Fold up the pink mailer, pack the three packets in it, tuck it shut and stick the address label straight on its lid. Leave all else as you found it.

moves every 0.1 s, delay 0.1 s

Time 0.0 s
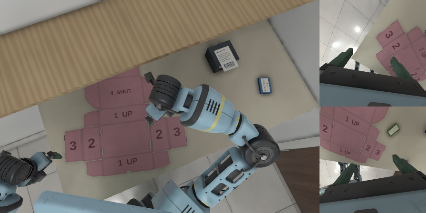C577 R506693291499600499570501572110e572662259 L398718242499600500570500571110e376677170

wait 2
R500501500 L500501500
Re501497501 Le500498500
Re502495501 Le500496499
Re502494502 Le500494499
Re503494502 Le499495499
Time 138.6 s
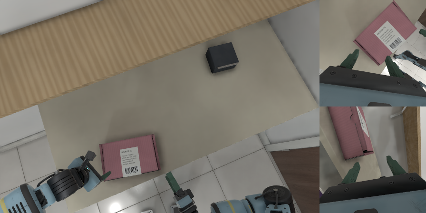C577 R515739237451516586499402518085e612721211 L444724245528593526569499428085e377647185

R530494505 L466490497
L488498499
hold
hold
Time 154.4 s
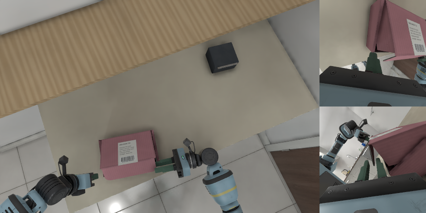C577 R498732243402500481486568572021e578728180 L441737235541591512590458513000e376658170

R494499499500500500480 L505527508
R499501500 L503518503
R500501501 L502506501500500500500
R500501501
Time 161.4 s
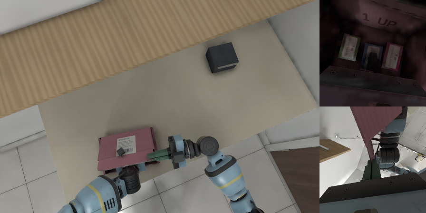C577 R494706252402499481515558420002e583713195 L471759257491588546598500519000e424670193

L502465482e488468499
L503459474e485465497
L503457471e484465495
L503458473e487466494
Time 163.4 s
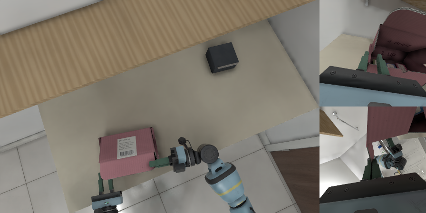C577 R495714246402499481507591459002e585720188 L446739240482508598598500518024e400683184

L495502521e492509492
L498501509
hold
hold
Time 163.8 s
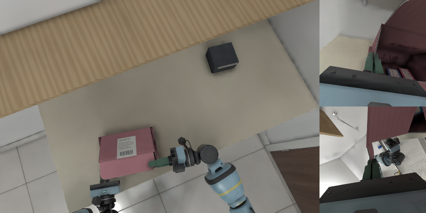C577 R495714246402499482507591459002e585720188 L445740249484508598599502516002e397687181

hold
R502505499512499502500
R502511498524499504500
R502513498529499505500
R502513499530499505500
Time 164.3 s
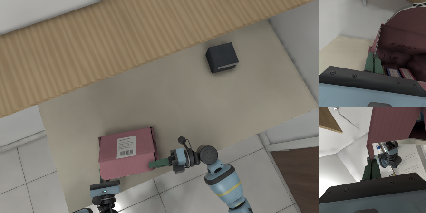C577 R495716245402499482504597476002e583721187 L445740249484508598599502516002e397687181

R501513501531500505500
R501513502530500506500
R501513503530499505500
R501511503528499505516
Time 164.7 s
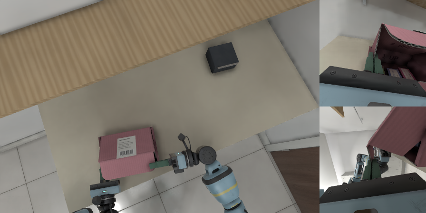C577 R495722245402499482495598520002e579725184 L445740249484508598599502516002e397687181

R501507502518500503500
R500503501
hold
R503500501501499499500
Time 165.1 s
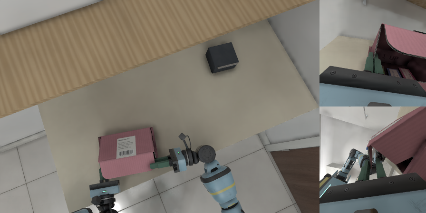C577 R495725246402499482491589545018e577726184 L444740249484507598599502516002e397687181

R521499506504499497500
R537497510509499494506e524487507
R531493508519498489500
R514489504529496484508
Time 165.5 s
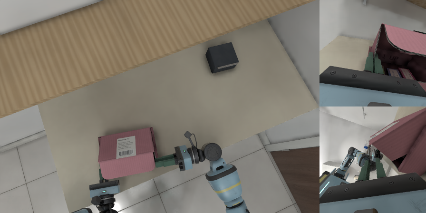C577 R503725248402505481495586551022e582723186 L444740249484507598599502516002e397687181

R504487503533495482500
R504487504533495481504
R505487505534495481500
R506486505534496481505
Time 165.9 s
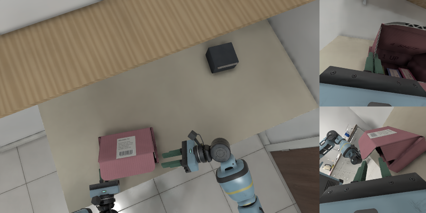C577 R507720250409539485509554584034e590715190 L444740249484508598599502516002e396686181

R506486506533496482500
R505485506533495481506
R501484506532495480500
R494486505530496479506
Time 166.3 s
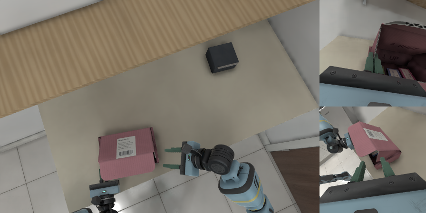C577 R510713252425566506511502599045e596706194 L444740249484508598599502516002e396687181

R477491500522496475500
R458496496513498471506
R447498494509500469500
R447502494507501470500
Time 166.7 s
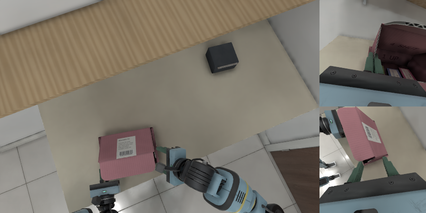C577 R497710252458586528496467594057e578695208 L444740249484508598599502516002e397687181

R449511494506501473500
R454519496505500478500
R472514498503500487500
R492505499
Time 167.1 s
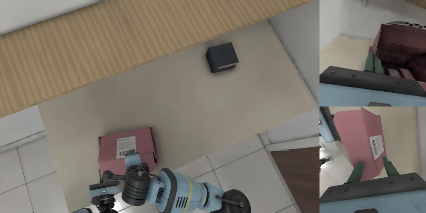C577 R477715250492593535483464592057e551687213 L444740249484507598599502516002e397687181

R501501500
hold
hold
R499509501499500500500
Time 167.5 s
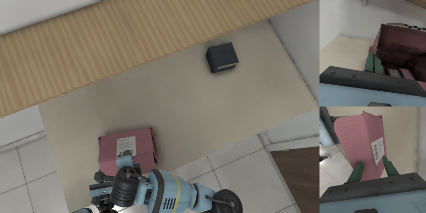C577 R476716250494593536483464592057e551687213 L444740249484507598599502516002e396687181

R498518503498500500500
R498520506500500500500
R497517508503500501495
R497514510505500502500
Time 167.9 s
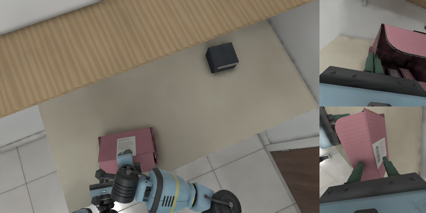C577 R476722252494594535483465592056e550690212 L444740249484508598599502516002e396687181

R498512511506500502484
R498511512508500501500
R498508513509501502478
R498507512509500502500
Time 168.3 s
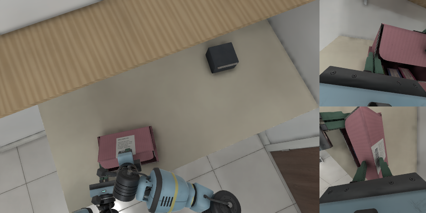C577 R475726256492589544484455588031e551692211 L444740249483508598598503517002e397687181

R499507509509500502500
hold
L501499499499501499512
R501504502500501500500
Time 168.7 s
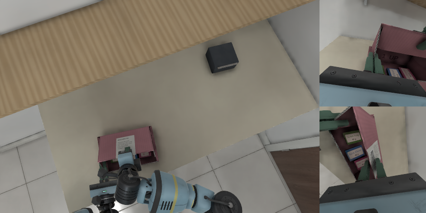C577 R474727259490584553485446583019e553694211 L444740249482507598598503517002e397687181

L501500499
L500500501500501500500
L501500498
L503499485500500499500e493510492
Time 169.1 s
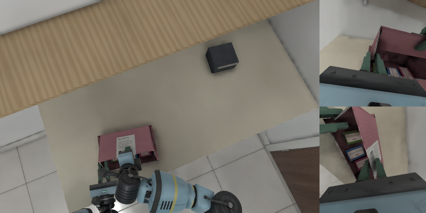C577 R474728259490584554485446583019e553694211 L444740249483508598599502517014e397687181

L505497472500499498500e486518484
L500485470500499498500e481512483
L493474476498500498500
L479476487490501493500
